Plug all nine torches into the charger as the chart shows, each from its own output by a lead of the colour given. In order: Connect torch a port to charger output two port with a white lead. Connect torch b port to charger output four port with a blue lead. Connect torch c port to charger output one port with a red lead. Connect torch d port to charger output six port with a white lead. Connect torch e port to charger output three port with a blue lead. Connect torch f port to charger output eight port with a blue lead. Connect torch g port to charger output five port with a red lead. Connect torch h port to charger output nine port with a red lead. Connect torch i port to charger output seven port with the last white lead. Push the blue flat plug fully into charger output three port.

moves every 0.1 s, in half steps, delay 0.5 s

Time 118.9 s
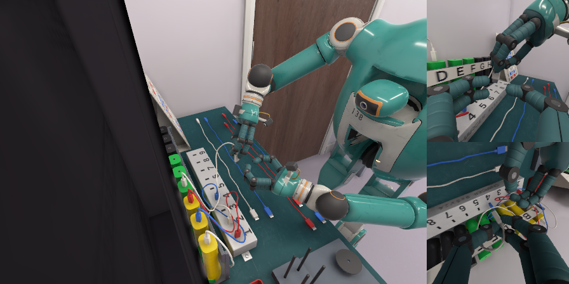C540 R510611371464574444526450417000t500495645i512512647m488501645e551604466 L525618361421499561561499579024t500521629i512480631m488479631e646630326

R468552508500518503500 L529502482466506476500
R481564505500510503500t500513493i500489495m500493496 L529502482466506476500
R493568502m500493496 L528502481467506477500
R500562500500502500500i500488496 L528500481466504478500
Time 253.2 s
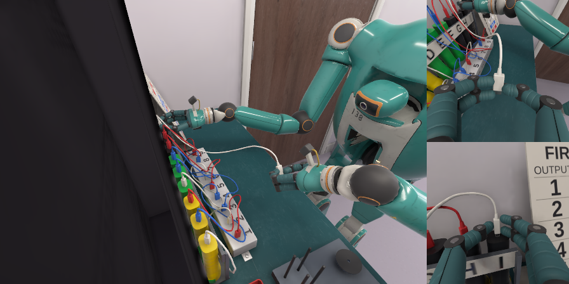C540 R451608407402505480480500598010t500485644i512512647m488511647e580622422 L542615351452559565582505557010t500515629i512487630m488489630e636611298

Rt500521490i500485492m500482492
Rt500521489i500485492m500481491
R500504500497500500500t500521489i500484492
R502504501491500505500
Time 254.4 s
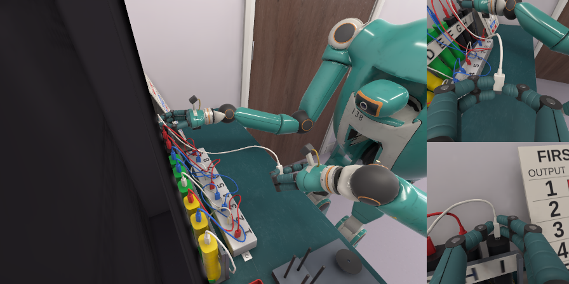C540 R451607407402498480480506598003t500486644i512506646m488508646e581624425 L542615351452559565582505557010t500515629i512487630m488489630e636611299

R500500500
R500498500
hold
hold
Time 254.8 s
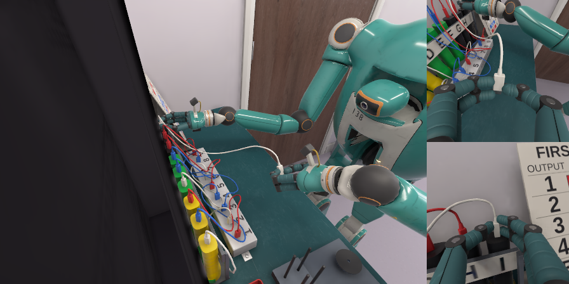C540 R451609407402497480480506598003t500486644i512506646m488508646e581624426 L542616351452559565582505557010t500515629i512487630m488489630e636611299

hold
R500502500t500527485m500476488
R500504500t500521490i500486493m500483492
Rt500507497i500500498m500497497
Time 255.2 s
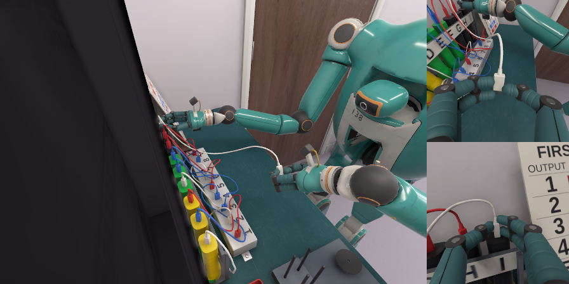C540 R451609407402499480480506598003t500486644i512506646m488508646e581624425 L542615351452559565582505557010t500515629i512487630m488489630e636611298

Rt500498501i500509501m500507500
Rt500496501i500511501m500508500
R502504501i500510501m500507500
R515502504t500497501i500505500 L496500505502498501500
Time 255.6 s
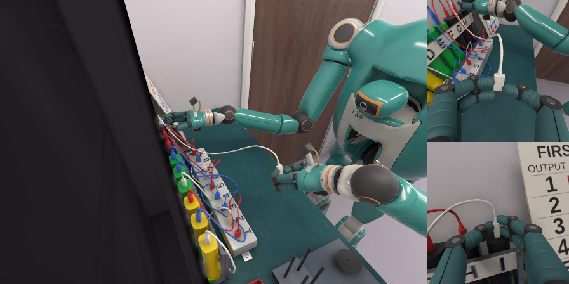C540 R451609407402498480480506598003t500486644i512506646m488508646e581624425 L542615351452559565582505557010t500515629i512487630m488489630e636611298

R531500506503500500500i500501500m500502501 L493500509503498502500
R548498507510494503500t500500501m500501501 L488502516506498502500
R558494507519488505500t500496500i500504500m500506501 L482502519508498503500
R558488507531480506500t500493500i500507500m500507500 L477502525509498505500
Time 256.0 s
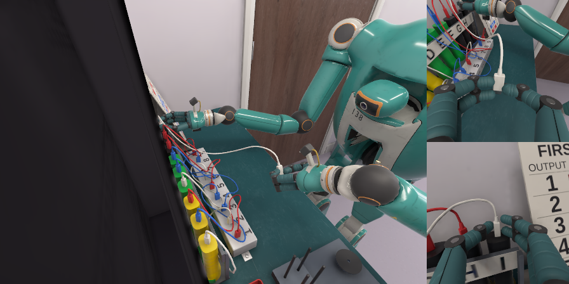C540 R452609407402499480480506598016t500483645i512517647m488516646e582624425 L541615351452559565582505557010t500515629i512487630m488489630e636611299

R554482502544470509500 L473502527511498506500
R548482497553466511500 L472504529511498506500
R543480493555464510500m500501500 L475504529509496507500t500491495i500508496
R543480491557462512500e458478645 L475502529509496507500
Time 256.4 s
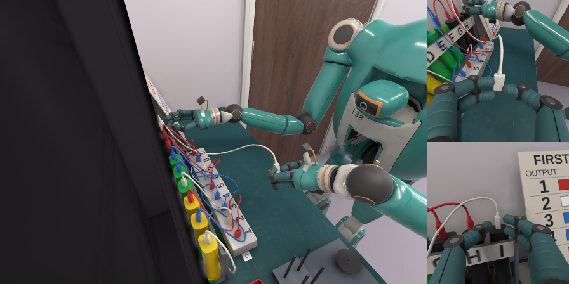C540 R463608409404499474474495596022t500480646i512519646m488520647e589629429 L538615355449555567581504558010t500515629i512487630m488489630e634612301

R543480493557460512500e449460643 L475502529511498506500
R542478495557460509500 L475504529509498505500
R543478493558462510500 L475504529509496505500
R542478492557462512500 L473502527511496506500
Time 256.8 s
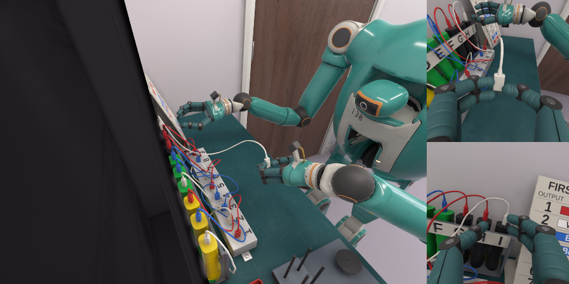C540 R472604408411506455456463581032t500475646i512524647m488524647e588633454 L533616360446548569580503560010t500515629i512487630m488489630e632615307

R542478492557460512500 L473504527511498506500
R541482494556460516500 L475502529509498507500
R539490492554462519500 L475502529509496507500
R541498494550462521500 L473504527511496506500
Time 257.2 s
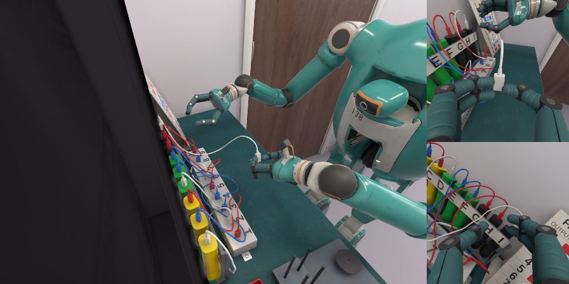C540 R482600406426524437442431543032t500475646i512524647m488524647e578622481 L527616367443540572579502562010t500515629i512487630m488489630e629616313

R541504494546460526500 L473504527511496506500
R542508492546458529500 L475502529511498506500
R542510492546458529500 L475502529511498506500
R542510492545458527500 L473502527511496506500
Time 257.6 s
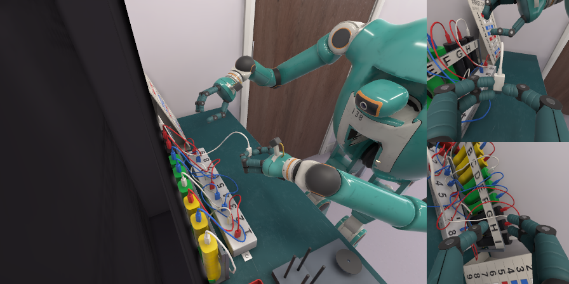C540 R493597403443547433448416486032t500475646i512524647m488524647e567605496 L521617374439530573577501563010t500515629i512487630m488489630e627618319

R542512492545458527500 L473502527511496506500
R537512491543458529500 L475502529509496507500
R534514489542462528500 L475502529508496506500
R522518482534468522500 L476502527509498505500
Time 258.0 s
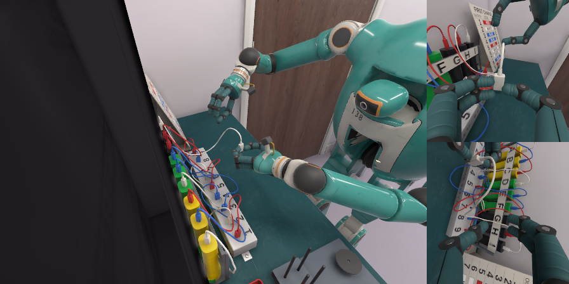C540 R501599402451558434472419449032t500475646i512524647m488524647e562592502 L516617380437523575576499565010t500515629i512487630m488489630e624618326

R510522477526476515500 L480502522509498505500m500506497
R497522478515486510500 L485504516
R492516481506494505500 L490502510503498502500
R495508491 L495500503
